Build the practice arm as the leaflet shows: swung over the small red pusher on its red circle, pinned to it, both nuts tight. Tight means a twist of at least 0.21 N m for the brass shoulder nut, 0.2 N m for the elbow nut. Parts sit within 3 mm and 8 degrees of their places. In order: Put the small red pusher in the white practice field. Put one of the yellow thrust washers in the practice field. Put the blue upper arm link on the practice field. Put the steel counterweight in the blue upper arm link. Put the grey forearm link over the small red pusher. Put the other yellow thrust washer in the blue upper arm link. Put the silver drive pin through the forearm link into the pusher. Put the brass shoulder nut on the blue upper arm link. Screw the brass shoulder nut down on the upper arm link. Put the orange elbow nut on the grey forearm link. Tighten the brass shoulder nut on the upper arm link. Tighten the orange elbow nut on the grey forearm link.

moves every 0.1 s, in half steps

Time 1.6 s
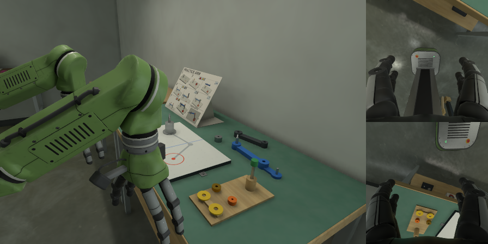C522 R484583328500600500423500564126t518426647i518574647m482574647r482426647e416548303 L426583390500600500577500436126t518574647i518426647m482426647r482574647e354541370

R498498499 L498498499
R498492499 L498494499
R498480499e500482500 L498480499e500482500
R498464499e500466500 L498464501e500466500
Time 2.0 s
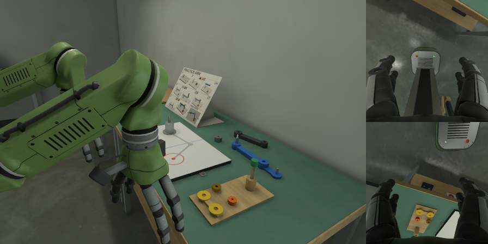C522 R484580328500600500423500564126t518426647i518574647m482574647r482426647e416546303 L426580390500600500577500436126t518574647i518426647m482426647r482574647e354540370

R498454499e500456500 L498452501e500456500
R498454499e500456500 L496454499e500456500
R498462501e500464500 L498464499e498462501
R498478501e500480500 L498480499e500478500
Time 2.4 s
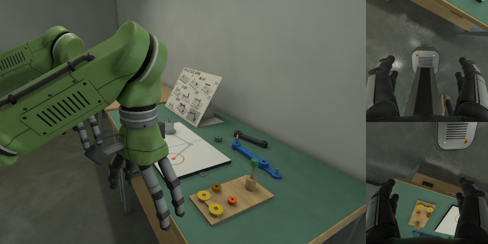C522 R484572328500600500423500564126t518426647i518574647m482574647r482426647e416537303 L425572390500600500577500436126t518574647i518426647m482426647r482574647e354531370

Re500492500 Le500492500
L498498501
R498498499
hold
Rt500501500i500499500m500499500r500501500 Lt500499500i500501500m500501500r500499500
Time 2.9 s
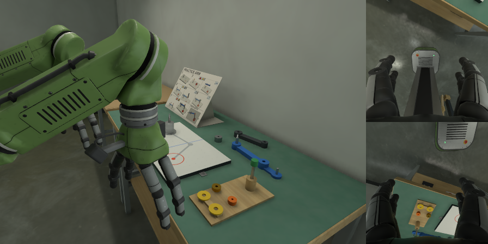C522 R484572328500600500423500564126t518426647i518574647m482574647r482426647e416536303 L426572390500600500577500436126t518574647i518426647m482426647r482574647e354530370

R501506504500490500500t500507500i500494500m500494500r500506500 L490498507500496500500t500493500i500507500m500507500r500493500
R509518510500478500500t500512500i500488500m500488500r500512500 L479498522500490500500t500488500i500512500m500512500r500488500
R522536521500452500500t500511500i500489500m500489500r500511500e517504508 L462500548500478500500t500489500i500511500m500511500r500489500
R536556532500426500500t500509499i500489499m500489499r500511499e526504511 L440502575500466500500t500491500i500511500m500511500r500489500
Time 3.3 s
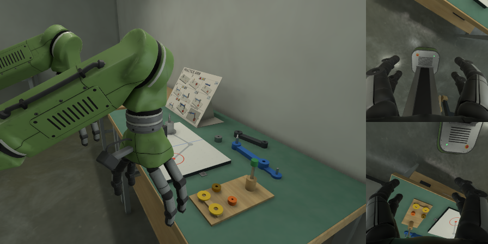C522 R486576330499600499413499548110t518437647i518563647m482563647r482437647e418537304 L421571395500600500582500443110t518563647i518437647m482437647r482563647e352530371

R545566541501408498500t500506500i500489500m500489500r500511500e536510517 L426504593500458500500t500494500i500511500m500511500r500489500
R548570547501400498500t500505500i500489500m500489500r500511500 L420508599500454500500t500495500i500511500m500511500r500489500
R550568546503396497500t500505500i500488500m500488500r500512500 L420512601502454501500t500495500i500511500m500511500r500489500
R550566546503396497500t500507500i500489500m500489500r500511500 L420518601502454501500t500493500i500511500m500511500r500489500
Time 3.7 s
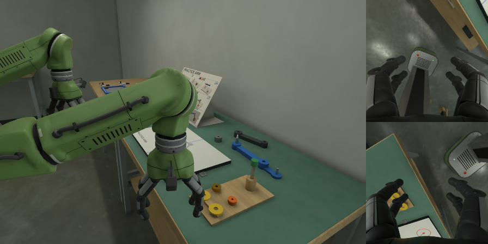C522 R497591340499600499402499480089t518445647i518550647m482550647r482450647e428539309 L406573416501600499596499472090t518555647i518450647m482450647r482550647e345532372

R547558541503406497500t500508500i500489500m500489500r500511500 L418522602501454502500t500492500i500511500m500511500r500489500
R539548535501418498500t500509500i500488500m500488500r500512500 L420524601501454502500t500492500i500512500m500512500r500488500
R528532525501440498500t500509500i500488500m500488500r500512500 L418524602502454501500t500492500i500512500m500512500r500488500
R514518515503464497500t500509500i500489500m500489500r500511500 L418526602502452501500t500491500i500512500m500512500r500488500
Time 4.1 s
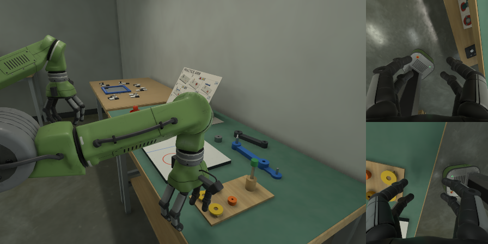C522 R506602347499600499430499428065t518455647i518536647m482536647r482464647e437539314 L389578437501600499600499505067t518546647i518463647m482463647r482537647e344534377

R506506507503484497500t500508500i500495500m500495500r500505500 L418524602502452501500t500491500i500512500m500512500r500488500
R500500500501494498500t500511500i500496500m500496500r500504500 L418524602502454501500t500490500i500506500m500506500r500494500
Rt500501499i500497499m500497499r500503499 L418522602502454501500t500488500i500505500m500505500r500495500
Rt500508498i500485496m500485496r500515496 L421520603502454501500t500488500
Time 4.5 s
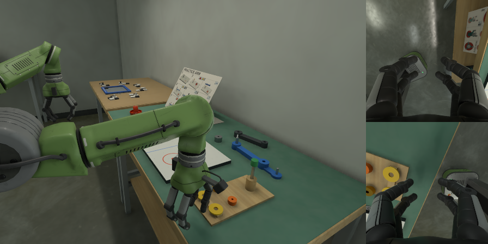C522 R507602348500600501436500423048t518466647i518530647m482530647r482470647e437540314 L372584459501600499592500539044t518533647i518473647m482473647r482527647e344537389

Rt500503500i500499500m500499500r500501500 L421516603502454501500t500495499i500510498m500510498r500490498
L421514603502452501500i500501500m500501500r500499500
Rt500503501 L420512601502454501500t500498500i500499500m500499500r500501500
R498500499 L422510601504454501500
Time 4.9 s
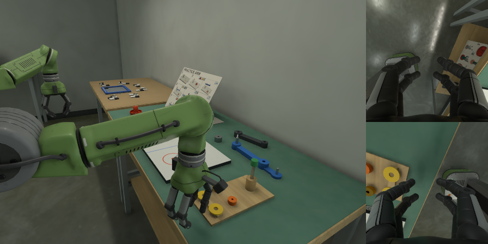C522 R507602348500600501436500423042t518469646i518528647m482528647r482472647e437540314 L355588481500600498573501568035t518528646i518477646m482477646r482523646e342535406

L428506593504458501500
L435502580502462501500
R499498498 L454500557502474501500
L472498535504484501500
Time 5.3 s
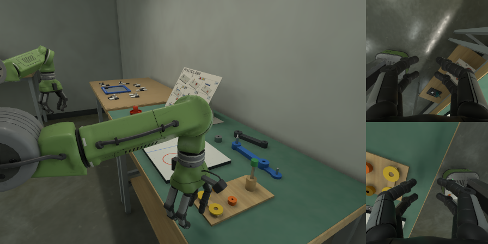C522 R506602348500600501436500423041t518471646i518528647m482528647r482472647e437540314 L342589498500600498553501585034t518525647i518475647m482475647r482525647e338530421

L488496516504492501500
hold
hold
hold
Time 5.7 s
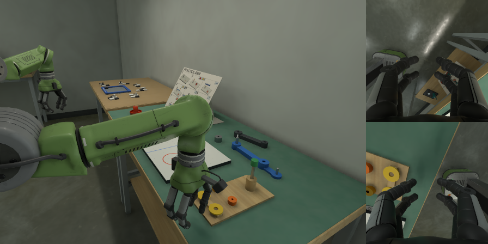C522 R507602348500600501436500423041t518471646i518528647m482528647r482472647e437540314 L340589500500600500550500587034t518525647i518475647m482475647r482525647e337529423

hold
hold
hold
R499498496 L501498496
hold
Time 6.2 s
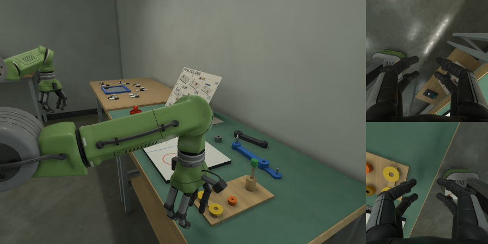C522 R507602348500600500436500423041t518471646i518528647m482528647r482472647e437540314 L340589500500600500550500587034t518525647i518475647m482475647r482525647e337529423

hold
hold
B501501499
B506504494
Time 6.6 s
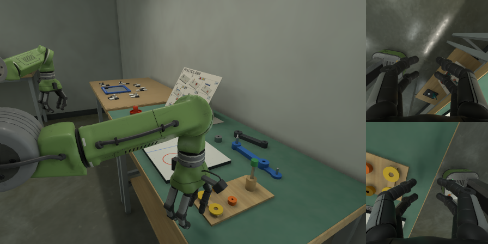C522 R507602348500600501436500423041t518471646i518528647m482528647r482472647e437540314 L341589500500600500550500587034t518525647i518475647m482475647r482525647e337529423

B515510487
B525517478
B534523470
B541528464
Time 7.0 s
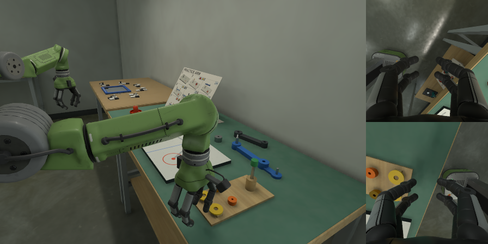C522 R510602351500600501431501428041t518472646i518528647m482528647r482472647e438540321 L355588514500600501556499583034t518525647i518475647m482475647r482525647e345529436

B547531459
B551533455
B553534453
B553535453
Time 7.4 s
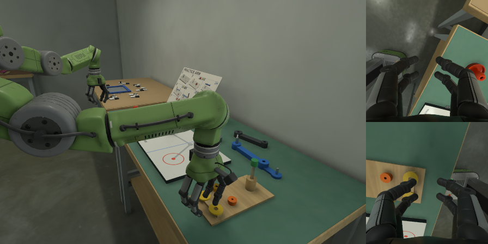C522 R517602357500600500422500438041t518471646i518528647m482528647r482472647e441540336 L386589540500600500567500575034t518525647i518475647m482475647r482525647e364529462

B551533455
B548531458
B542528463
B535523469
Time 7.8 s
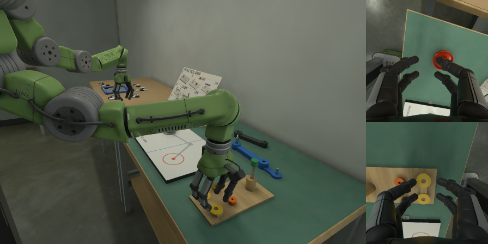C522 R524602362500600500415500448041t518471646i518528647m482528647r482472647e446540350 L415590559500600500575500566034t518525647i518475647m482475647r482525647e385529484

B526518476
B517512485
B507505493
hold
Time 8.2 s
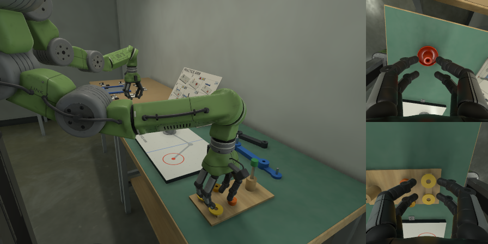C522 R526602362500600500413500451041t518471646i518528647m482528647r482472647e448540355 L425589564500600500578500563034t518525647i518475647m482475647r482525647e394529492

hold
hold
hold
hold
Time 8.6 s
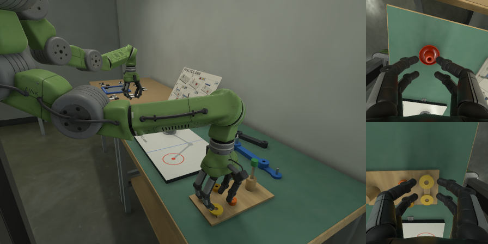C522 R526602362500600501413500451041t518471646i518528647m482528647r482472647e449540355 L425589563500600500578500563034t518525647i518475647m482475647r482525647e394529492

hold
hold
hold
hold
